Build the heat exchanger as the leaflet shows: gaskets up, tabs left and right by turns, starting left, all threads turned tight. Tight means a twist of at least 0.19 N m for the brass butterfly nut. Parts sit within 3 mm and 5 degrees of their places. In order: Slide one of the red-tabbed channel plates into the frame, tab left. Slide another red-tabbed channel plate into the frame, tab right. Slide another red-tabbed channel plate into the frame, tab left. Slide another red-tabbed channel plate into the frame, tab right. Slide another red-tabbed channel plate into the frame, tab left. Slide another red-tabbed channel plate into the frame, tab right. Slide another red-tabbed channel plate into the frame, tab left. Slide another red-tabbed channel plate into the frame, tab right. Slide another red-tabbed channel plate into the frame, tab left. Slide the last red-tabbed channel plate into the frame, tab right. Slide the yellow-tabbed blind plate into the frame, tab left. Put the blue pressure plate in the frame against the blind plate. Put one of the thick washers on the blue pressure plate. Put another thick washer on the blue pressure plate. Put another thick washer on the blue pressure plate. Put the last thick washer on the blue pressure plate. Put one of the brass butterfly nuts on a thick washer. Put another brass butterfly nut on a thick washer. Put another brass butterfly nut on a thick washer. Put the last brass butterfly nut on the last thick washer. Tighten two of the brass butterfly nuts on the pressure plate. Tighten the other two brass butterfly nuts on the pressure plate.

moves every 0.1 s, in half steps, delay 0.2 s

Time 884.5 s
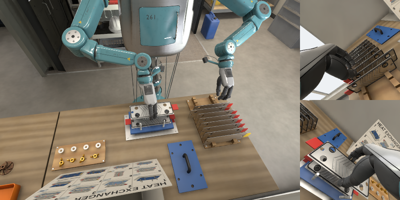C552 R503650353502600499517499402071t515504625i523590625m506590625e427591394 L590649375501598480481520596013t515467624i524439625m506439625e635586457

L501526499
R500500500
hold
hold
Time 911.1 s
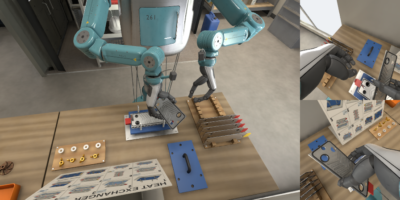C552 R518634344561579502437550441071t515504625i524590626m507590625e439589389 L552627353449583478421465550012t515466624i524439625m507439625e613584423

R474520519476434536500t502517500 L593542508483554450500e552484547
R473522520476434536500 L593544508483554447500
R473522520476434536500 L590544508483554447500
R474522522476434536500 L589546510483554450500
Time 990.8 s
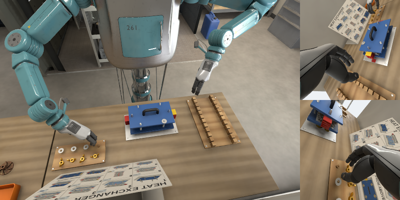C552 R431666319501600500593499463032t515523624i524570625m507570625e379591385 L556631371500600499542501591032t515477624i524430625m507430625e621567439

hold
R500504500
R500500500
hold
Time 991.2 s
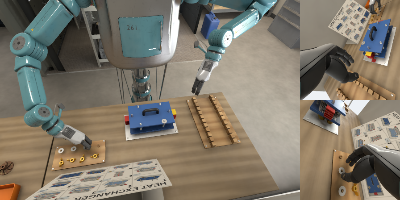C552 R427670318501600500593499463032t515523624i524570625m507570625e381593385 L556631371500600499542501591032t515477624i524430625m507430625e621567439

R500502500
R500508500
R500518500
R500530500500502503500
R500536500t500502500i500498500m500497500
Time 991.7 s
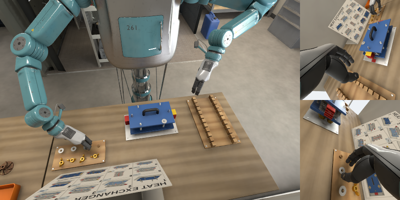C552 R427672318501600500593499463032t515523624i524570625m507570625e382594385 L556631371500600499542501591032t515477624i524430625m507430625e621567439

R500532500t500508500i500492500m500495500
R500520500t500510500i500490500m500495500
R500510500t500504500i500495500m500495500
R500504500m500495500
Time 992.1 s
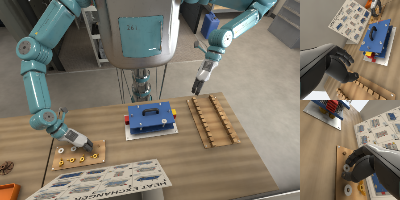C552 R427679318499600500593500462021t515529624i524564625m507566625e385597384 L556631371500600499542501591032t515477624i524430625m507430625e621567439

Rt500503499i499498499m500499499
R500498500t501509497i499496498m500498498e499492496
R500488500t501511497i499495499m500498498
R503472500t501508498i499496499
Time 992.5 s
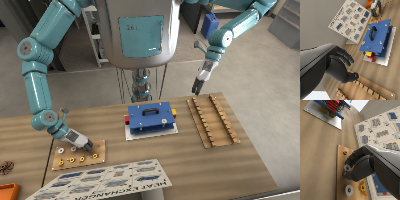C552 R427679318499600500593501462018t515530624i524563625m507563625e385598384 L556631371500600499542501591032t515477624i524430625m507430625e621567439

R513448507t500506499
R529428516
R557422531500498500500
R584426545t501508497i499495498m500497499
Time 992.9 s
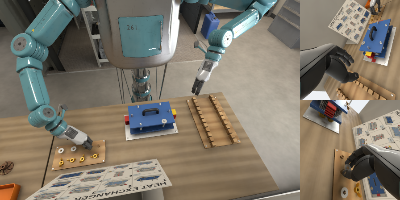C552 R430669320499600500592501462017t515531624i524563625m507563624e379591385 L556631371500600499542501591032t515477624i524430625m507430625e621567439

R599430552t501510497i499494498m500496499
R606432557
R607432558501498499500e511486479
R607436558
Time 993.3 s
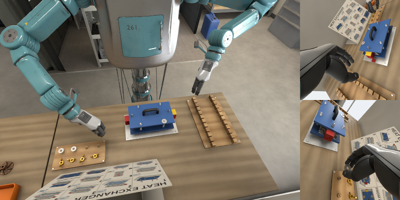C552 R450653330499600499593501463016t515532624i524563625m507563625e377586384 L556631371500600499542501591032t515477624i524430625m507430625e621567439

R610450558
R613466561
R617482563501498499500
R620494566
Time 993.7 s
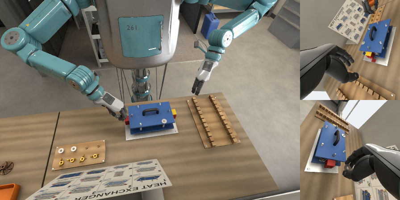C552 R473643343499600499593501464016t515531624i524563625m507563625e384587378 L556631371500600499542501591032t515477624i524430625m507430625e621567439

R621500567t501508498i499495499m500497499
R620504566t501506498i500496499m500498499
R610514558501498499500e601536482
R595524551e589532493
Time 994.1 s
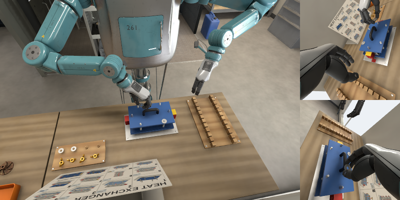C552 R499642358499600500594501465017t515531624i524563625m507563625e404597372 L556631371500600499542501591032t515477624i524430625m507430625e621567439

R568540537e566532506
R543550525t501508498i499495499m500497499
R521542513t501509498
R507526504t501508498
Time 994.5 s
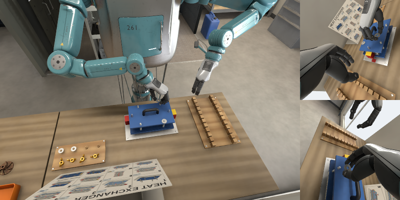C552 R514650366499600500594501465017t515531623i524562625m507563624e419604372 L556631371500600499542501591032t515477624i524430625m507430625e621567439

R501512501t501505499i499496499m500498500
R500504500
R500500500499500501500
hold
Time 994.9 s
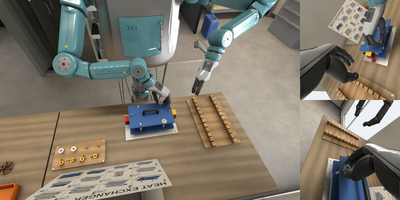C552 R515653367500600500594500466017t516531624i524563625m507563625e420605373 L556631371500600499542501591032t515477624i524430625m507430625e621567439

R500500500
hold
Rt500507499i499494499m500496499
R499502501
R497504503
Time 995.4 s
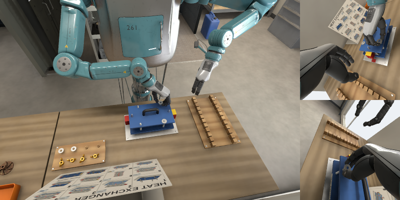C552 R515653367499600500594501466017t516531624i524563625m507563625e420605373 L556631371500600499542501591032t515477624i524430625m507430625e621567439

R497508503t501506498i499497498m500498499
R499510501t500502500i500499500m500499500
R500512500t500499500i500501500m500501500
Rt500499500i500501500m500502500
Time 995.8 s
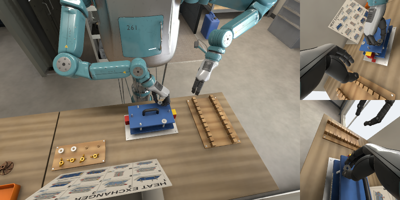C552 R515654367499600500594501466017t515531624i524562625m507562625e419606374 L556631371500600499542501591032t515477624i524430625m507430625e621567439

R500504500t500498500i500502500m500502500
Rt500498500i500503500m500503500
Rt500494500i500509500m500506500
R500500500t500493500i500510500m500507500
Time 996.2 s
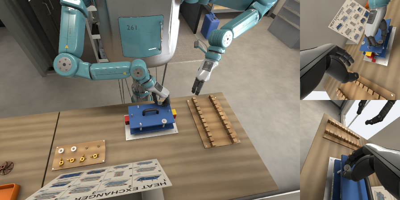C552 R515656367499600500594500466020t515528624i524563625m507564625e419606374 L556631371500600499542501591032t515477624i524430625m507430625e621567439

R499494499t500493500i500509500m500506500
R497476497t500497500
R492458494t500501500i499500500m499500500
R476444489i500497500m500499500
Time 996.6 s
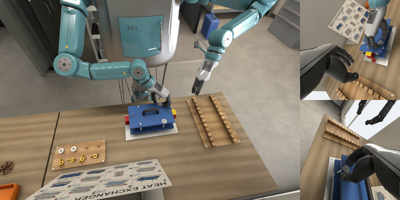C552 R515655367499600500594501466036t515521624i524573625m507572625e419606374 L556631371500600499542501591032t515477624i524430625m507430625e621567439

R460442480
R432458465m500499500
R405478452
R386492443501502499500e393454515
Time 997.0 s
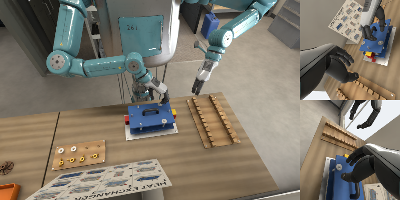C552 R508643364499600499594500466033t515523624i524571625m507571625e411599371 L556631371500600499542501591032t515477624i524430625m507430625e621567439

R379498441
R377500440
R379504438
R382516439
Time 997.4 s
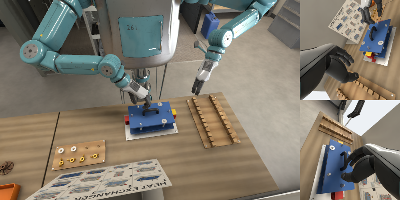C552 R484642352500600500594500465033t515523624i524571625m506570625e388590376 L556631371500600499542501591032t515477624i524430625m507430625e621567439

R383528440500502500500
R386542443
R387550444
R387554444
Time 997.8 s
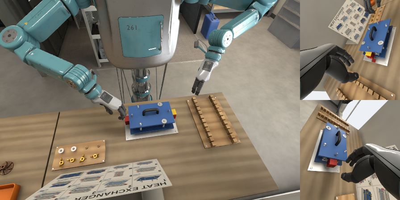C552 R459646339500600500593500464033t515523624i524571625m506570625e375584384 L556631371500600499542501591032t515477624i524430625m507430625e621567439

R387556444500502503500
R387554444
R391554446
R402554452
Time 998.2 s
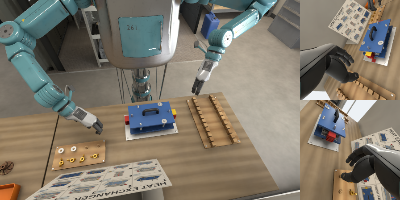C552 R435657326500600500593500463033t515523624i524571625m506570625e373585387 L556631371500600499542501591032t515477624i524430625m507430625e621567439

R418552459
R447540473499500501500
R475526488
R490512495
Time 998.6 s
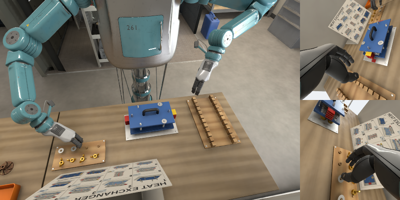C552 R415668317500600501593500463033t515523624i524571625m506570625e379591385 L556631371500600499542501591032t515477624i524430625m507430625e621567439

hold
R500500500500502500500
hold
hold
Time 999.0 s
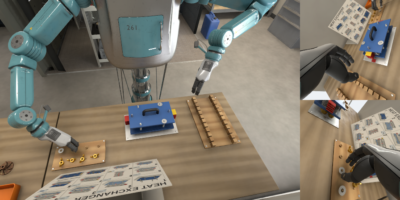C552 R413670316500600500593500463033t515523624i524571625m506570625e380592385 L556631371500600499542501591032t515477624i524430625m507430625e621567439

R500510500
R500520500
R503530500e516510491
R500536500499498501500t500503500i500498500m500498500
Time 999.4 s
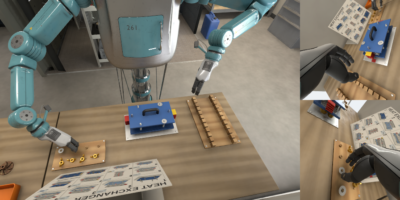C552 R413671316500600500593500462033t515523624i524571625m506570625e380592385 L556631371500600499542501591032t515477624i524430625m507430625e621567439

R500530500t500508500i500492500m500492500
R500520500t500502500i500499500m500499500
R500510500t500506498i499498499m500497499
R500504500t500504500i500496500m500496500
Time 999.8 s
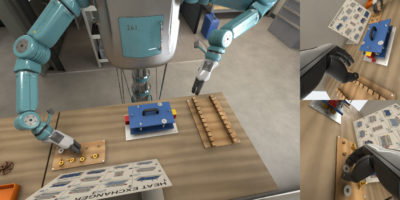C552 R414678316500600500593500463024t515527625i524566625m506566625e385596383 L556631371500600499542501591032t515477624i524430625m507430625e621567439

Ri500496500m500496500
R500496500m500496501
R500486500i499500500m500499500
R503470500t501507498i499498500m500498499
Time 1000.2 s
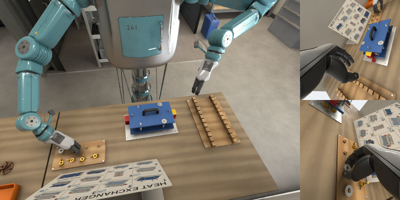C552 R414679316499600500593500463019t515530625i524564625m506563625e385596383 L556631371500600499542501591032t515477624i524430625m507430625e621567439

R517448503t501511497i499496499m500496498
R538434511t501508497i500496499m500497498
R572434520t500508497i500494498m500495498
R601442528501498499500t500509497i499493498
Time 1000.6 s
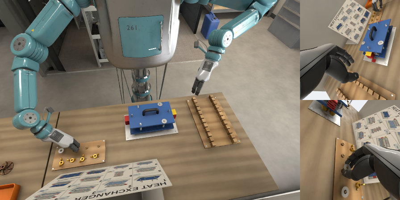C552 R416671316499600499593500463017t516532624i523564625m506563625e378590385 L556631371500600499542501591032t515477624i524430625m507430625e621567439

R619448530t500511497m500494498e498476489
R625452533t501512497i499493498e509480478
R626452535
R628452536501498499500
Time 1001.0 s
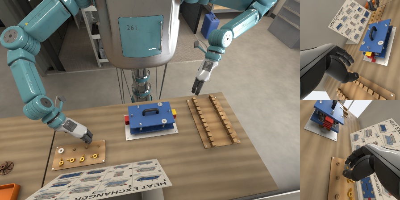C552 R438659322499600500593501464016t515532624i524563625m506562625e377585383 L556631371500600499542501591032t515477624i524430625m507430625e621567439

R628456536
R628464533
R626480535500498497500t501510497i499494498
R622496533t502511497
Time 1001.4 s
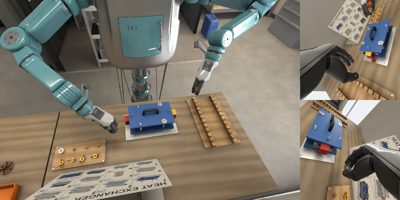C552 R461650329499600500594501465016t515532624i524563625m506562625e383585378 L556631371500600499542501591032t515477624i524430625m507430625e621567439

R600514527e569524471
R573526519500500500500
R539526510
R515520505
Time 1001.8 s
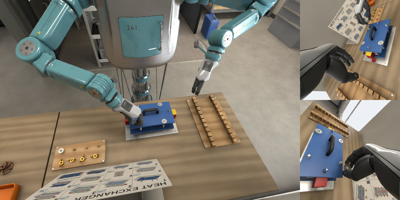C552 R488649337500600500594500466016t516532624i524563625m506561625e400591370 L556632371500600499542501591032t515477624i524430625m507430625e621567439

R501512501
hold
hold
R500500500
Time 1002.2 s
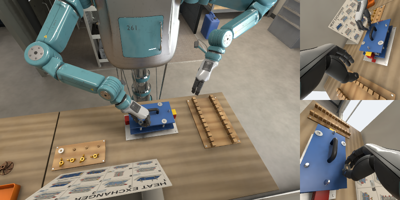C552 R492653338500600500594500466016t516532624i524563625m506561625e402593370 L556631371500600499542501591032t515477624i524430625m507430625e621567439

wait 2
R500502500
R497506500
R497510500t500508498i499495499m500497499
R497512500t500503500i500498500m500499500
R500512500t500499500i500501500m500501500
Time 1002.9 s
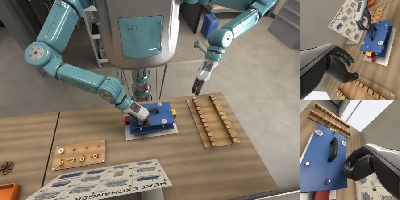C552 R491654338500600500594500466016t516532624i524563625m506561625e402593370 L556631371500600499542501591032t515477624i524430625m507430625e621567439

Rt500499500i500501500m500501500
Rt500499500i500502500m500502500
Rt500498500i500503500m500502500
Rt500494500i500506500m500507500
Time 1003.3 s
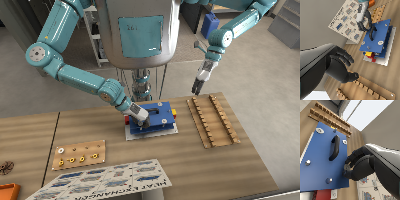C552 R491656338500600500594500466019t515530624i525565625m507563625e402594370 L556631371500600499542501591032t515477624i524430625m507430625e621567439

R500500500t500492500m500506500
R500494500t500492500i499502500
R493476498t500494500i499500500
R480462494t500499500
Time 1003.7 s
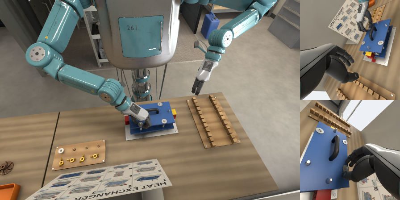C552 R491655338500600500594500466031t515524624i525570625m507569625e402594370 L556631371500600499542501591032t515477624i524430625m507430625e621567439

R452460487500504500500t500501500
R421468481500506500500t500502500
R395484473500508500500
R376504468500510500500
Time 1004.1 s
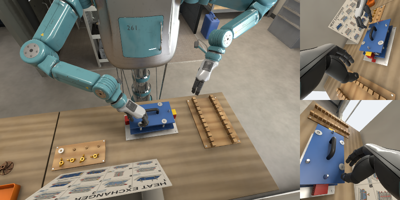C552 R487649336500600500594500465033t515522624i524570625m507570625e397591371 L556631371500600499542501591032t515477624i524430625m507430625e621567439

R369520466501510501500
R371530468501510501500e442478541
R372536467500510500500e454482538
R372540467500510500500e464490534
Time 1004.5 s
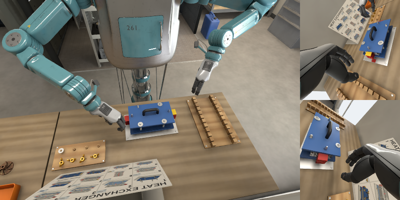C552 R462649330500600500591500459032t515523624i524570625m507570625e382585379 L556631371500600499542501591032t515477624i524430625m507430625e621567439

R372538467500510500500
R372538467499510501500
R372538467499510501500
R376538468500508500500
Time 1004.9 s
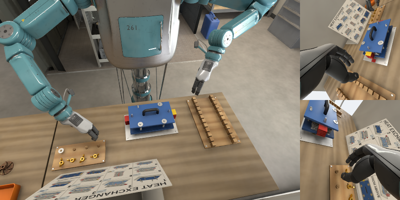C552 R431658322500600500587500451032t515523624i524570625m507570625e372583387 L556631371500600499542501591032t515477624i524430625m507430625e621567439

R388540471500508500500
R407540477499506501500
R440532486500504503500
R472522491
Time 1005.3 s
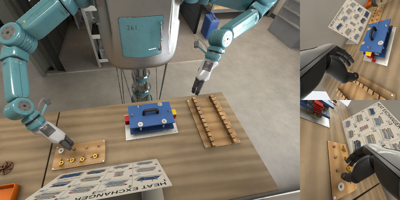C552 R406666315501600500584499445032t515523624i524570625m507570625e374588388 L556631371500600499542501591032t515477624i524430625m507430625e621567439

R490512495
hold
hold
hold
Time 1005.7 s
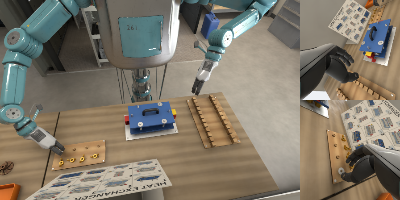C552 R400670313500600500583500445032t515523624i524570625m507570625e376590387 L556631371500600499542501591032t515477624i524430625m507430625e621567439

R500508500
R500520500500502500500
R501532501
R501538501t500502500i500497500m500497500
R500532500t500508500i500495500m500495500
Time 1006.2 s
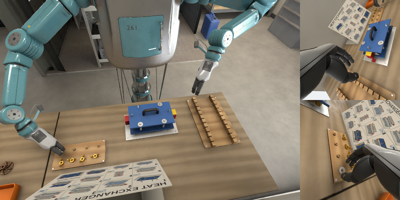C552 R400673313500600500583500444032t515523624i524570625m507570625e378592387 L556631371500600499542501591032t515477624i524430625m507430625e621567439

R500522500t500510500i500495500m500495500
R500510500t500504500i500495500m500495500
Rt500504500i500495500m500495500
Rt500502499i500499499m500499499
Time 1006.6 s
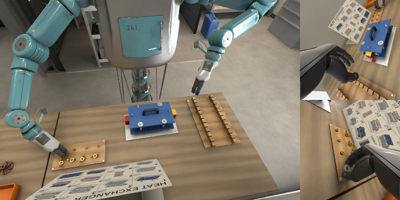C552 R400679313500600500583500444021t516529624i524566625m507566625e381595386 L556631371500600499542501591032t515477624i524430625m507430625e621567439

R499498499t500507498i499498499m500498499
R500484500t501512496i499497499m499496498
R503466503t501512497i499495499e473472509
R518446510497498500500t501511497i499494499m500494498e456458520
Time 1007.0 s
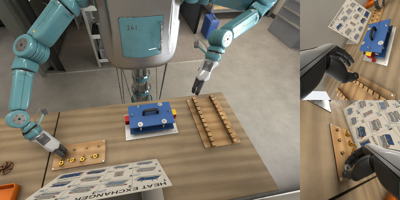C552 R400678313500600500583500444018t515531624i524564625m507564625e381595386 L556631371500600499542501591032t515477624i524430625m507430625e621567439

R540436522499496499500m500493497e451452524
R574442540500494500500t500508498i500496499
R600452554500492500500t500510497
R616458561501490499500
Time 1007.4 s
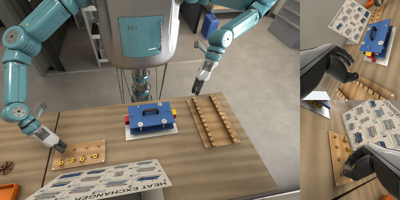C552 R406667317499600499584500445015t516533624i523562625m506564625e371585390 L556631371500600499542501591032t515477624i524430625m507430625e621567439

R620460566501490499500
R623460566501490499500
R623460566501492499500
R623462566501492499500
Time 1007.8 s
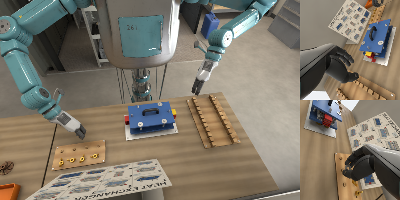C552 R430658330499600499587500451015t516533624i524562625m506564625e368581392 L556631371500600499542501591032t515477624i524430625m507430625e621567439

R621462564501490499500
R621466564501490499500
R621472564501490499500e549532459
R618486564501490499500e562540458
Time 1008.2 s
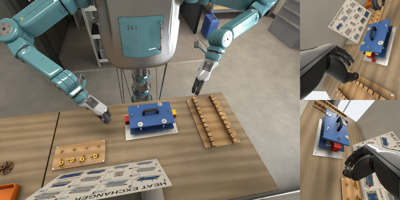C552 R456650344499600500591500458015t516533624i524562625m506564625e374585386 L556631371500600499542501591032t515477624i524430625m507430625e621567439

R613498561500492500500e572548462
R593516552500494500500t499508498i499497499m500494498e569548474
R570528539499494499500t499506498i499498499m500495498
R539528521
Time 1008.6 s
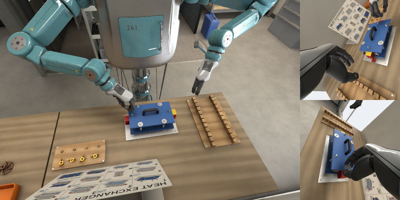C552 R480648358499600500593500463015t516533624i524562625m506564625e388594379 L556631371500600499542501591032t515477624i524430625m507430625e621567439

R517520509
R504512502m500496499
R500504500
hold
